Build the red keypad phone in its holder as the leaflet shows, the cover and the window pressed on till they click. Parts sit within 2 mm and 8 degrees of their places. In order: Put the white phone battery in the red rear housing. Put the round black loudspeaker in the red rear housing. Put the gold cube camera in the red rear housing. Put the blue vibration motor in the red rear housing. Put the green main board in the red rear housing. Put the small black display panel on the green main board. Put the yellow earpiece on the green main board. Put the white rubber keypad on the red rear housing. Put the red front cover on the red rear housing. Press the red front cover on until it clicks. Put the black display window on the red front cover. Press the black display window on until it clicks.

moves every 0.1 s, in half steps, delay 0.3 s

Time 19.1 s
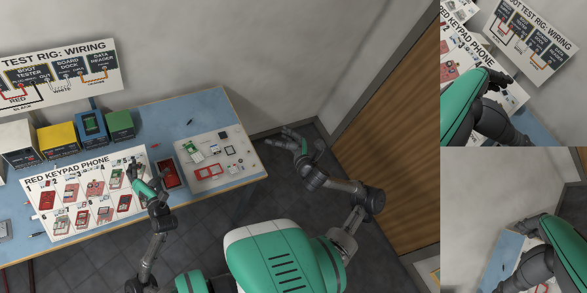C559 R580731399425528560566535567096t515488623i521606624m504606625r487607622l472604602e666761357 L474762378516526595598505482096t515512623i521394624m504394625r487393622l472396602e472824288

hold
R500494498 L500494498
R501484496e499488498 L500482498502500500500e565514529
R501470496502500500500e500474492 L500470498e604510536
R503458497e503462488 L503460497e588484520
R503452495e501456488 L503452495e555462510
R499444496e496452491 L501444496e542454513
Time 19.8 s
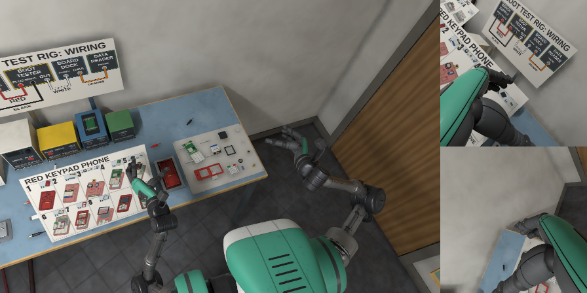C559 R580728399425527560566534567096t515488623i521606624m504606625r487607622l472604602e665758357 L474758378517525595598505482096t515512623i521394624m504394625r487393622l472396602e483826293

R498450500e498454491 L498452500e536454505
R500458502e501458488 L500460502e530456495
R500462500e503458486 L502462500e527458492
R500460498e503458488 L502458500e526456496
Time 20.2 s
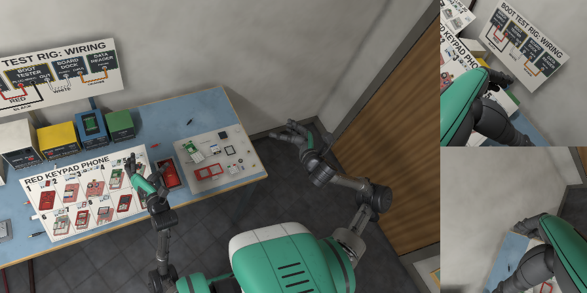C559 R581716398425527560566534567096t515488623i521606624m504606625r487607622l472604602e665748354 L474747377516525595598505482096t515512623i521394624m504394625r487393622l472396602e493817295

R500458500e501458488 L500458500e525456498
R500456500e500458490 L498458500e525456498
R500462500e502460490 L500462500e524458494
R500462502e502460490 L500462500e522456493
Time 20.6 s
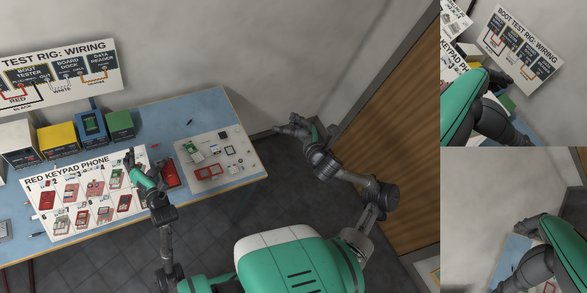C559 R581707398425527560566534567096t515488623i521606624m504606625r487607622l472604602e665739352 L475738377516525595598505482096t515512623i521394624m504394625r487393622l472396602e499807294

R500458502e500458490 L500458500e523454498
R500460500e500458490 L500460502e525454498
R500460500e500458492 L500460502e525454500
R500460502e500460492 L500462500e525456500
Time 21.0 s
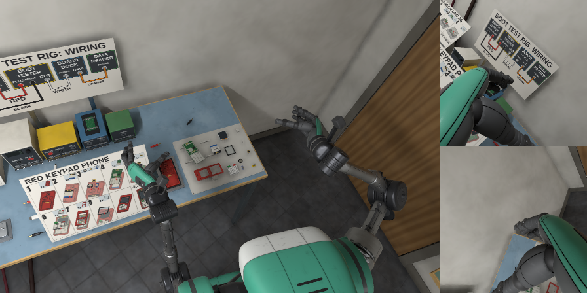C559 R581697399425527560566534567096t515488623i521606624m504606625r487607622l472604602e665730350 L475728377517525595598505482096t515512623i521394624m504394625r487393622l472396602e503797294

R500464502e500462494 L500464500e525456498
R500466502e500462494 L500466502e530456497
R500470502e504464493 L500470502e533458494
R500482502498500500500e504474493 L500482500498500500500e534468496
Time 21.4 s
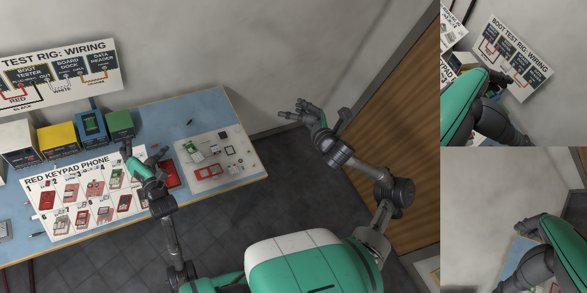C559 R581690399425527560566534567096t515488623i521606624m504606625r487607622l472604602e666721348 L474721377516525595598505482096t515512623i521394624m504394625r487393622l472396602e509788293

L500494500e529484501
Le516496504
hold
hold
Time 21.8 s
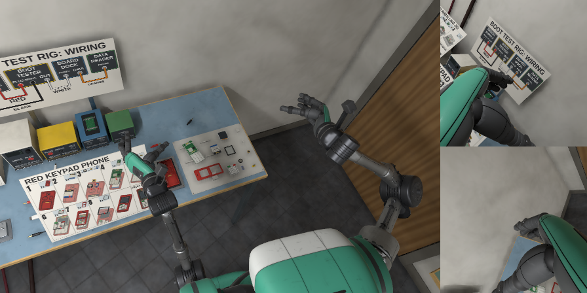C559 R581687399425528560566535567096t515488623i521606624m504606625r487607622l472604602e666716347 L474717378517526595598504482096t515512623i521394624m504394625r487393622l472396602e516781293

hold
hold
B503501502
B509503506
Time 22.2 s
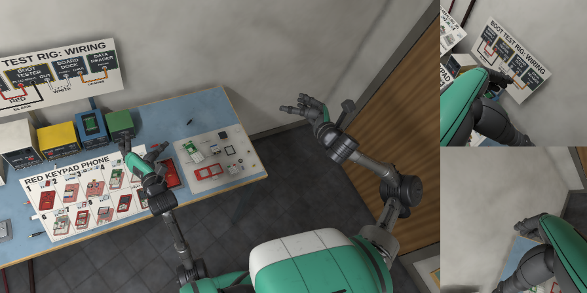C559 R580687399425528560566535567096t515488623i521606624m504606625r487607622l472604602e666716347 L474717378517526595598504482096t515512623i521394624m504394625r487393622l472396602e516781293

B515505511
B520507516
B526509520
R495500503 B531511523
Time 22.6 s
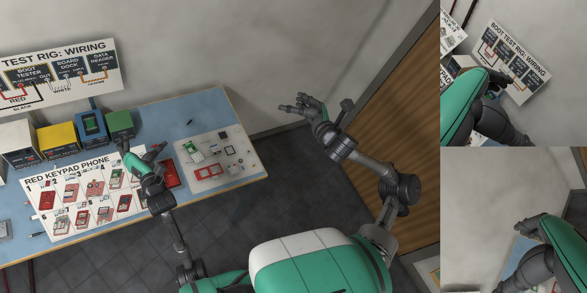C559 R577686401424527559565535568096t515488623i521606624m504606625r487607622l472604602e663716352 L471717378515526595599505483096t515512623i521394624m504394625r487393622l472396602e514781295

B535512525
B538513528
B540514530
B541514531
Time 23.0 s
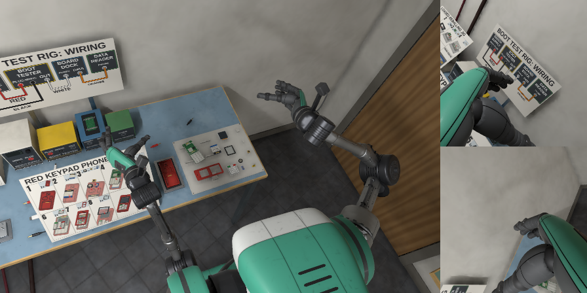C559 R559686413420528553560535572096t515488623i521606624m504606625r487607622l472604602e649716368 L455717383508526596599504490096t515512623i521394624m504394625r487393622l472396602e504781302

B542514531
B541515530
B539514529
B536513528
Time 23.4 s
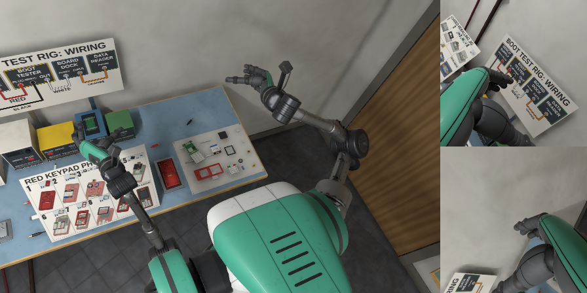C559 R534687426416528546553535577096t515488623i521606624m504606625r487607622l472604602e628716390 L434717387500526596600504499096t515512623i521394624m504394625r487393622l472396602e490781310

B533511525
B529510521
B524508518
B519506514
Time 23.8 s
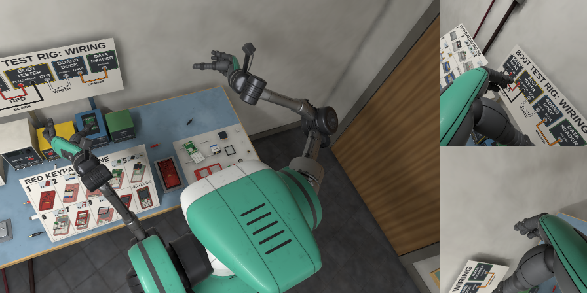C559 R508687437412528538546535582096t515488623i521606624m504606625r487607622l472604602e607716407 L412717388491526596600504508096t515512623i521394624m504394625r487393622l472396602e476781317

B513504509
B506502504
hold
hold
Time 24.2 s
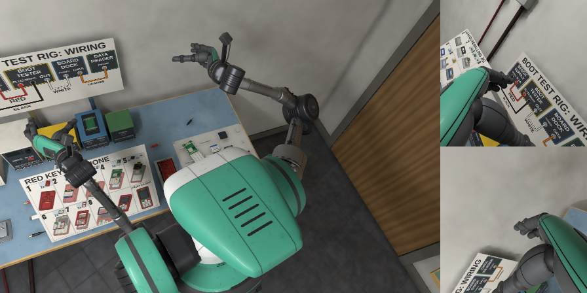C559 R498687441411528535543535583096t515488623i521606624m504606625r487607622l472604602e596716416 L403717389488526596599504512096t515512623i521394624m504394625r487393622l472396602e469781320

hold
hold
hold
hold
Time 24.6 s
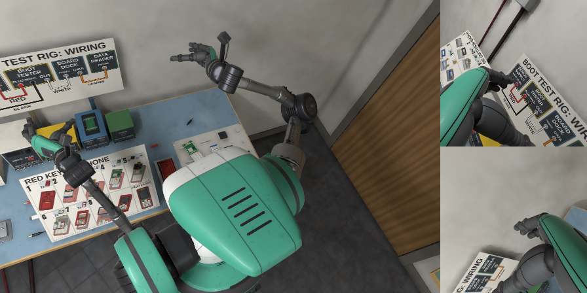C559 R499686440410528535543535583096t515488623i521606624m504606625r487607622l472604602e596716416 L404717388487526596599505512096t515512623i521394624m504394625r487393622l472396602e468781320

hold
hold
E496504
E476522
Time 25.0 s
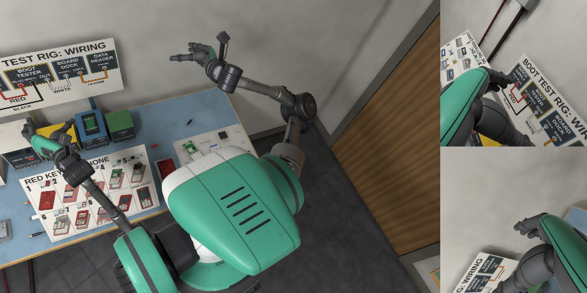C559 R498686441410528535543535583096t515488623i521606624m504606625r487607622l472604602e596716416 L403717389488526596599504512096t515512623i521394624m504394625r487393622l472396602e468781320

E445549
E416574
E403586
E412578
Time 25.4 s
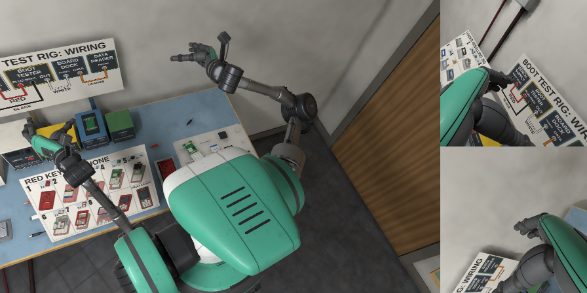C559 R498686441410528535543535583096t515488623i521606624m504606625r487607622l472604602e596716416 L403717388488526596599504512096t515512623i521394624m504394625r487393622l472396602e469781320

E440553
hold
hold
hold
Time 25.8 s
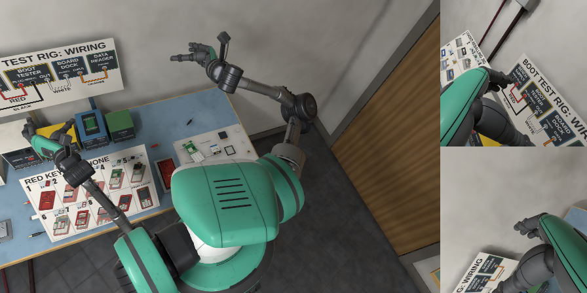C559 R498686441410528535543535583096t515488623i521606624m504606625r487607622l472604602e596716416 L403717388488526596599504512096t515512623i521394624m504394625r487393622l472396602e469781320

hold
hold
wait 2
Ri499500500m500495500r500499500
Ri497500500m500471496r500482501l500495503
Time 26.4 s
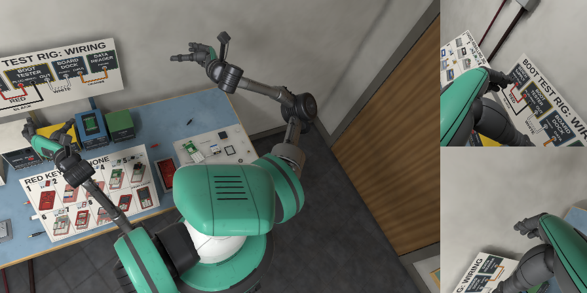C559 R498686441410528535543535583096t515488623i521606624m504606625r487607622l472604602e596716416 L403717388488526596599504512096t515512623i521394624m504394625r487393622l472396602e469781320

Ri495500500m501446477r501452490l503467506
Ri495500500m502446460r502437461l507440489
Rm502467455r502454449l507441460
Rm501488470r502480458l502468454
Rm500499488r501497482l501493468
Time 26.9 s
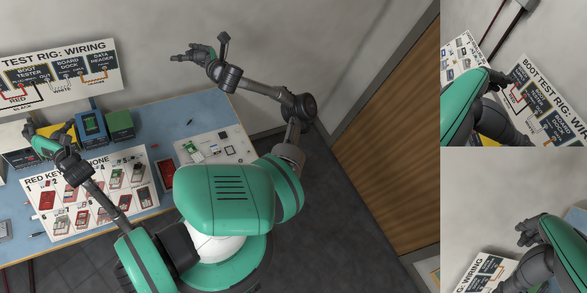C559 R498686441410528535543535583077t515488623i517605624m505555605r488559611l476571608e596716416 L403717388488526596599504512096t515512623i521394624m504394625r487393622l472396602e468781320

Rm500499496l501501491
Rr500500495l501501496
Rr500501496
Rr500500498l500500498
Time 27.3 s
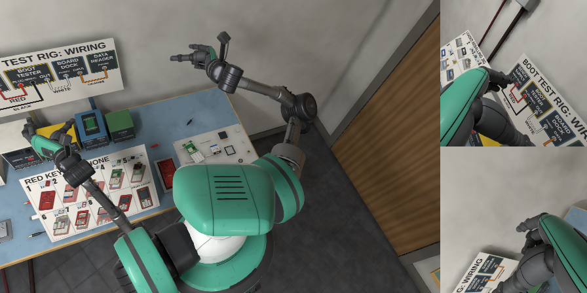C559 R498686441410528535543535583072t515488623i515605624m506544576r490539570l478539562e596716416 L403717388488526596599504512096t515512623i521394624m504394625r487393622l472396602e468781320

Rr500500499l500500499
R500502500t500504501i500491502
R504512504496496502500t500509502i500485502
R508532508490488506500t500511501i500484497
R517564519477476511500t500512500i500488493
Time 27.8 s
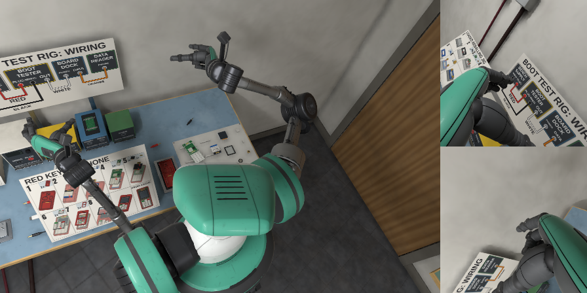C559 R498687441410528535543535583070t515488623i515604624m506543575r490540566l479539560e596716416 L403717388488526596599504512096t515512623i521394624m504394625r487393622l472396602e469781320

R525592525467468516500t500510496i500490486
R529610527457464522500t500510490i500496492
R529618523453466528500t500512484i500497492
R527624521452472536500t501509491i500499500
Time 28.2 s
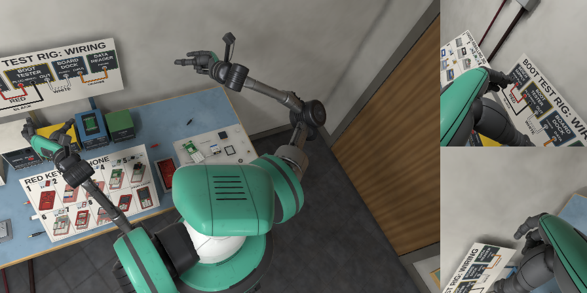C559 R501699444405525517527550582046t515503624i515584618m506543575r490540566l479539560e610721409 L403717388488526596599504512096t515512623i521394624m504394625r487393622l472396602e468781320

R525624519454482540500t500509501i501489494m500500498r500501498l500500499
R521616517458494540500t499500500i500498497m500501500r500501500l501500500
R517608515464504538500t499502498i500498500
R512596511470512531500t500498494i500505500m500500501r500500501l500500501
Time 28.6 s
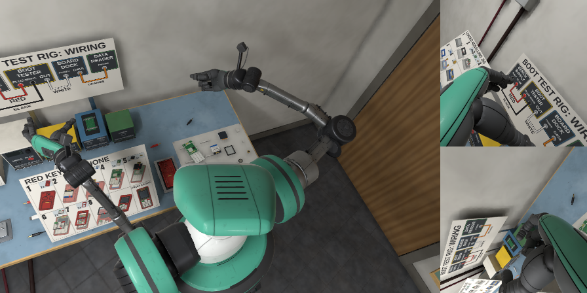C559 R506725447400501491495578563031t516515613i515579612m506543574r490540566l479539559e628717394 L404717388488526596599504512096t515512623i521394624m504394625r487393622l472396602e468781320

R508584508475516521500i500502499
R504576504477516517500t500498497
R504582500473524513500
R504590496470534509500
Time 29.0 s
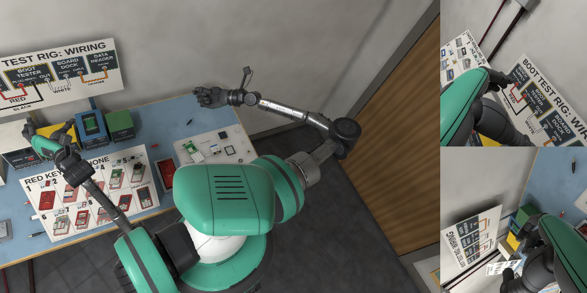C559 R508744450403477500479587545031t516515609i516578609m506544574r490540566l479539560e629717392 L404717389488526596599504512096t515512623i521394624m504394625r487393622l472396602e468781320

R506574492474532505500
R508552492480526497500
R510538492482522491500
R510536492482520491500
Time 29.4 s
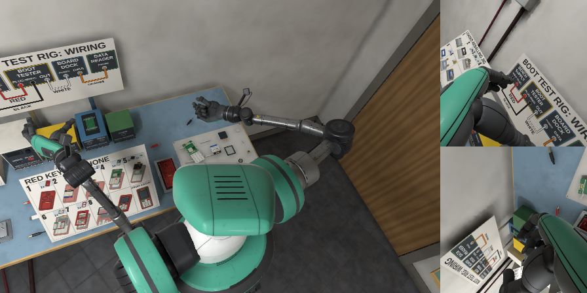C559 R509761450407471524480593532032t515514608i516579608m506543574r490540566l478539560e628722394 L403717388488526596599504512096t515512623i521394624m504394625r487393622l472396602e468781320

R510536490482522489500
R515546489473530481500
R521556487461536472500
R527564485452536462500
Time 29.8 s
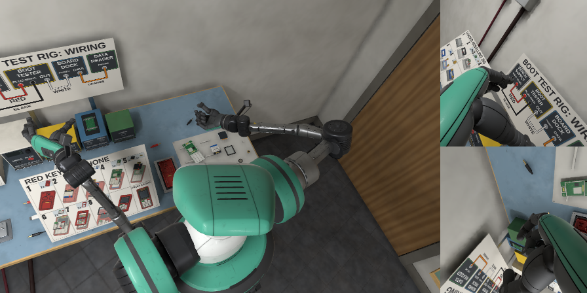C559 R511770450411482542490597522032t515514608i516579608m506543574r490540566l478539560e627723394 L403717388488526596599504512096t515512623i521394624m504394625r487393622l472396602e469781320

R531566485444536453500e469520531
R535566488434532447500e450526542
R536564492427530442500
R538566492419528440500
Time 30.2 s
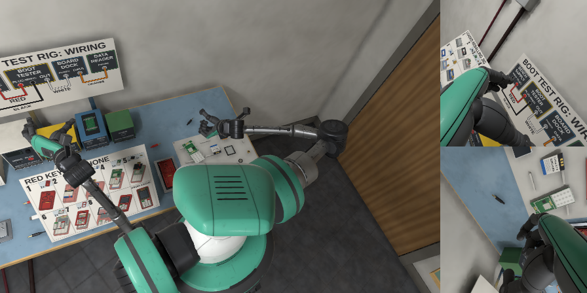C559 R518785447426522564518598488032t515514608i516579608m506543574r490540566l478539560e623726398 L404717388487526596599504512096t515512623i521394624m504394625r487393622l472396602e469781320

R540564494415526440500
R538566496416524446500
R536572498422522450500
R536574498430520455500
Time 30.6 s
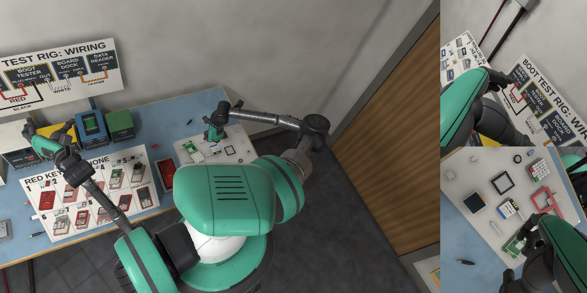C559 R528802444461580544546559434032t515514608i516579608m506543574r490540566l478539560e608735408 L403717388487526596599504512096t515512623i521394624m504394625r487393622l472396602e469781320

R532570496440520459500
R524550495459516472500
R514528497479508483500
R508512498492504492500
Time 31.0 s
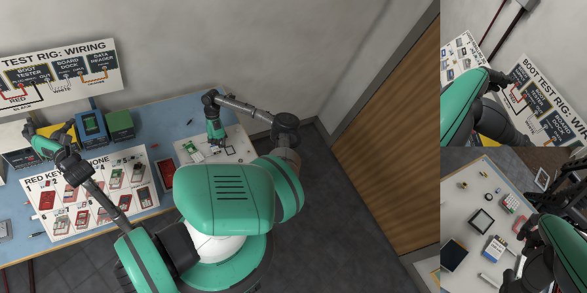C559 R537819441497600493543495410032t515514608i516579608m506543574r490540566l478539560e585745414 L403717389487526596599504512096t515512623i521394624m504394625r487393622l472396602e469781320

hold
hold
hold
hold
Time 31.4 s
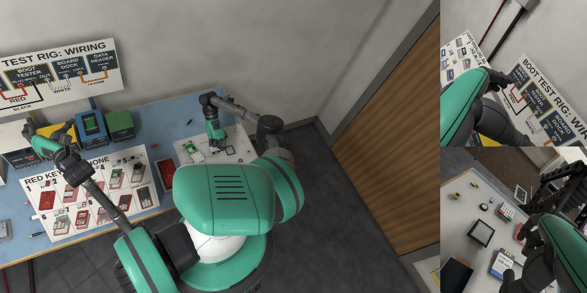C559 R539822440501599487540487409032t515514608i516579608m506543574r490540566l478539560e578748413 L403717388488526596599504512096t515512623i521394624m504394625r487393622l472396602e469781320

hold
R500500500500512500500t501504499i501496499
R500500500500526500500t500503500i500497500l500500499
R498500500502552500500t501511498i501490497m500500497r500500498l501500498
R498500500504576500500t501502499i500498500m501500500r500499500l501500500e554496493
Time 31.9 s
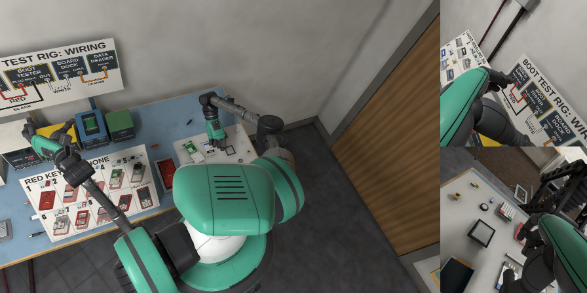C559 R539822440501599487537488408031t515515608i516578608m506543574r490540566l478539560e579748413 L403717388488526596599504512096t515512623i521394624m504394625r487393622l472396602e469781320

R498500498504588500500t501506498i501493498m500500499r500500499l500500499
R496498498502592500500t500497500i499503501m500500502r500500501l500500501
R496498498502594502500
R494498498504594500500m500500501
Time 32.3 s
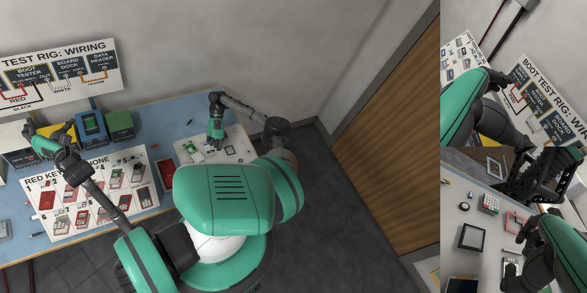C559 R538822440496599490489490401021t516521606i517572607m507543573r490540566l479539559e588748412 L403717389488526596599504512096t515512623i521394624m504394625r487393622l472396602e469781320

R494498498502594500500e590470466
R494498498502594500500
R494500498502594498500
R494500498502592498500
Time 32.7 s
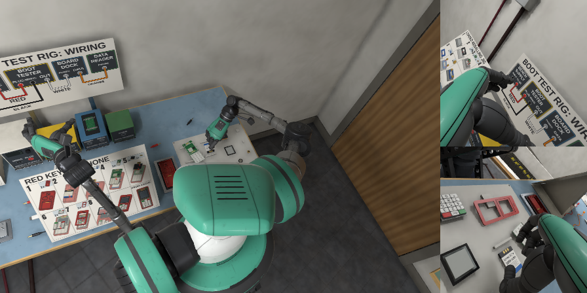C559 R537822440492600497429492430025t516519606i516574608m506543575r490540566l479539560e607745405 L404717388488526596599504512096t515512623i521394624m504394625r487393622l472396602e469781320

R494498498502582500500
R494498498502572500500
R496500500500564498500
R496500500500556498500
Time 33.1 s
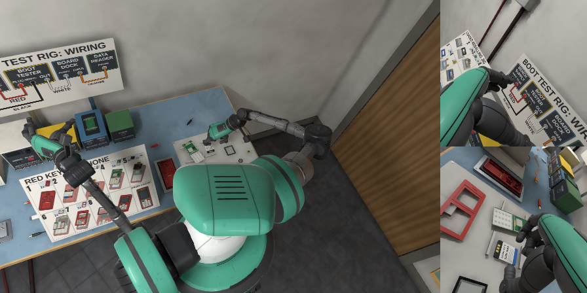C559 R536822441495600503400495495025t516519606i516574608m506543575r490540566l479539560e620736399 L404717388488526596599504512096t515512623i521394624m504394625r487393622l472396602e469781320

R494498500500548500500
R494498498500546500500
R496500498500546498500
R494498500500554498500e505522488
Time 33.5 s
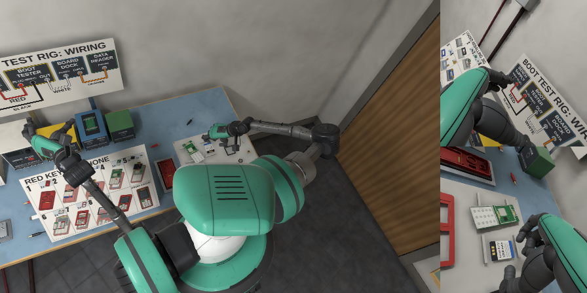C559 R535822441497600504405496530025t516519606i516574608m506543575r490540566l479539560e623732398 L403717388488526596599504512096t515512623i521394624m504394625r487393622l472396602e469781320

R494498502500560498500
R496500504500568498500
R494498506500578498500
R494498504500588498500
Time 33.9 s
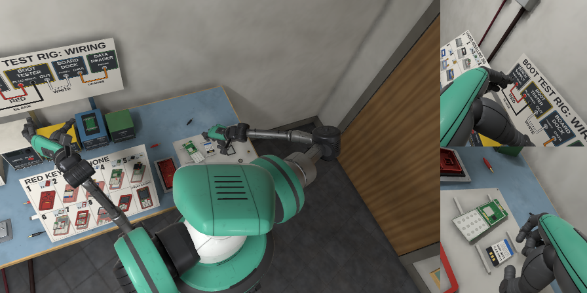C559 R534822440500600504423497564025t516519606i516574608m506543575r490540566l479539560e623736396 L403717388488526596599504512096t515512623i521394624m504394625r487393622l472396602e469781320

R492498504498594498500
R492500504498594498500
R494500502498594498500
R494500502496594498500
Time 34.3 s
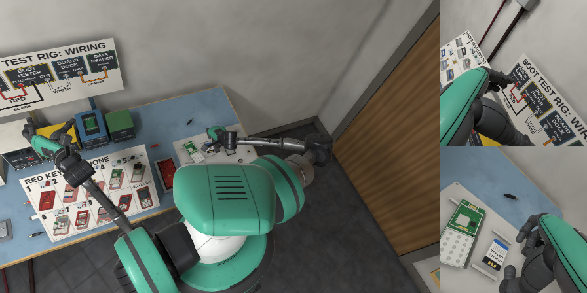C559 R533822441502600502475498597025t516519606i516574608m506543575r490540566l479539560e618748395 L404717388488526596599504512096t515512623i521394624m504394625r487393622l472396602e469781320

R494500502496594498500e412568502
R494500502496594498500
R494504502496592500500
R494510500496588500500e414532500
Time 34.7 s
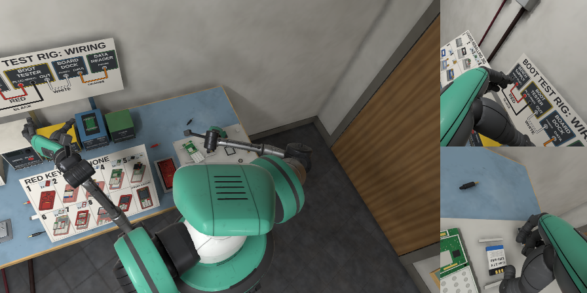C559 R531822442501600498550501587025t516519606i516574608m506543575r490540566l479539560e602765395 L403717388487526596599504512096t515512623i521394624m504394625r487393622l472396602e469781320

R494524498496574500500e435504517
R496532500498554500500e459488524
R500528500498530500500e479492515
R500516500
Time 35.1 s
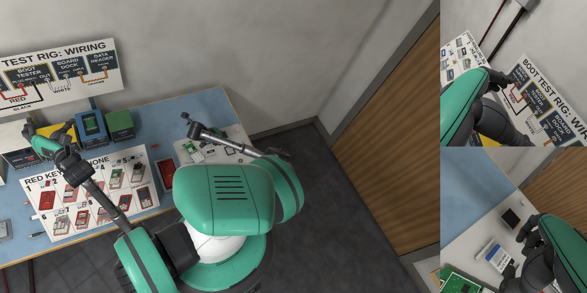C559 R530824442499600496588503548025t516519606i516574608m506543575r490540566l479539560e585771395 L403717388487526596599504512096t515512623i521394624m504394625r487393622l472396602e469781320

hold
R500500500
hold
hold
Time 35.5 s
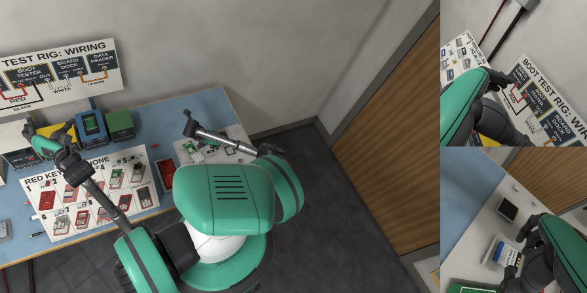C559 R530829442498600495593503536025t516519606i516574608m506543575r490540566l479539560e582770397 L403717388488526596599504512096t515512623i521394624m504394625r487393622l472396602e468781320

R502508500
R502518500502500498500
R502520500
R500518500
R500514498
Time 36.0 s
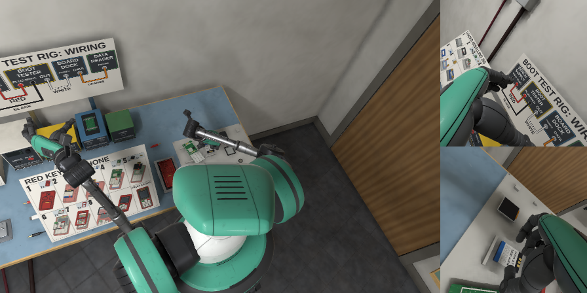C559 R530831442499600496593503536025t516519606i516574608m506543575r490540566l479539560e582771397 L403717388488526596599504512096t515512623i521394624m504394625r487393622l472396602e468781320

R500510498
hold
hold
hold
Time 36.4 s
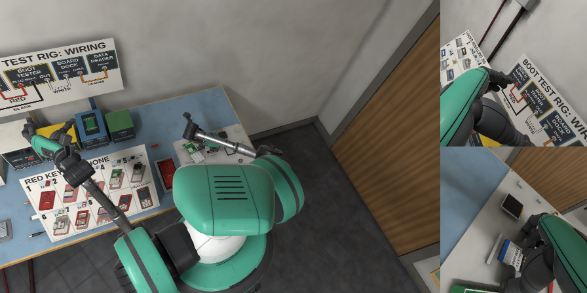C559 R530834442499600496593502536025t516519606i516574608m506543575r490540566l479539560e581771396 L403717388488526596599504512096t515512623i521394624m504394625r487393622l472396602e468781320

Rt501505500i501495500
hold
Ri501495500
Ri500495500
Rt500497500i500499500
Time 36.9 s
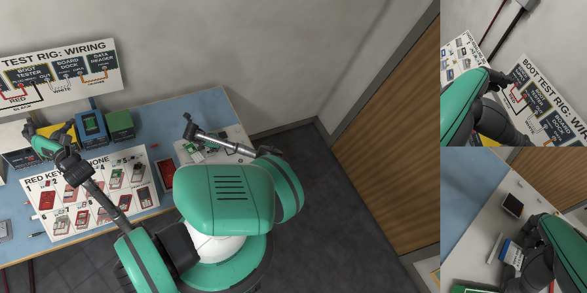C559 R530834442499600496593502536022t516521606i517572608m506543575r490540566l479539560e581771396 L403717388488526596599504512096t515512623i521394624m504394625r487393622l472396602e468781320

Rt499500499i500497499m500500498r500500498l500500499
Rt500504498i501496497m500500497r500500497l500500497
Rt500507498i501493497m500500497l501500497
Ri501493498m500500497r500500497
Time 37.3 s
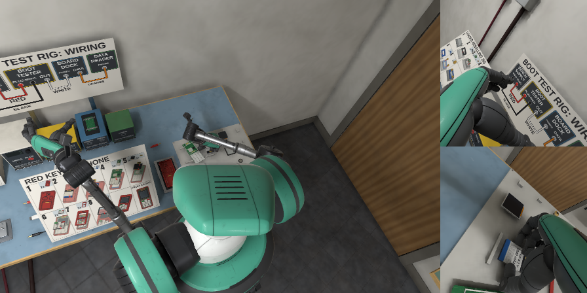C559 R531834442499600496593502536020t517521607i517569608m506543574r490540566l479539560e582771396 L403717388488526596599504512096t515512623i521394624m504394625r487393622l472396602e468781320

Rm500500497r500500497l501501498
Rm500500497l500500498
Rm500500497r500500497l500500498
Rm500500497r500500497l500500498
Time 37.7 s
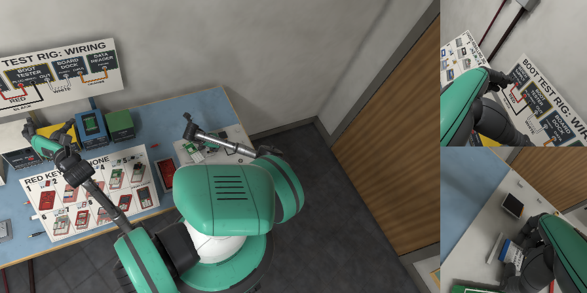C559 R530834442499600496593502536019t517523607i517569608m506543570r490540562l479539556e582771396 L403717388488526596599504512096t515512623i521394624m504394625r487393622l472396602e468781320

R500492500
R500478500500498500500m500500497r500501497l500501498
R494468494500488500500
R485468483500468500500
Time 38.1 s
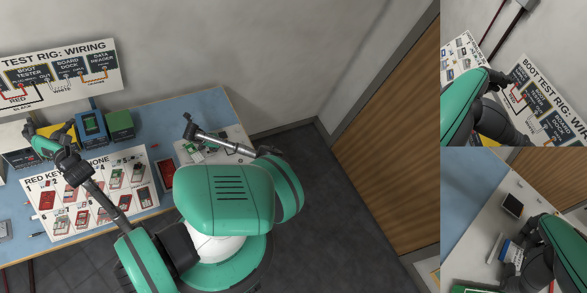C559 R530833442499600496593502536018t517523607i517569608m506544567r491540559l479540554e582771396 L403717388488526596599504512096t515512623i521394624m504394625r487393622l472396602e468781320

R475474473500446500500t500505498m500501498r499501499l500501499
R468482462500424500500e540480508
R462492454500412500500e544476508
R460498454500408500500m500501499r500502499l500501499e544474508
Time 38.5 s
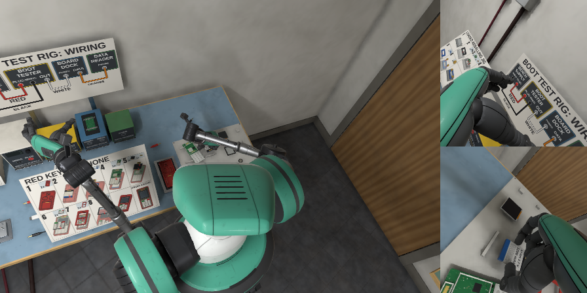C559 R527827439500600496583502556019t517523607i517569608m506544564r490541557l479541552e586769397 L403717388488526596599504512096t515512623i521394624m504394625r487393622l472396602e468781320

R458500454500408502500e542474506
R458498454500408502500e542472506
R458498454500408502500e540470506
R460500454500408502500e536468508
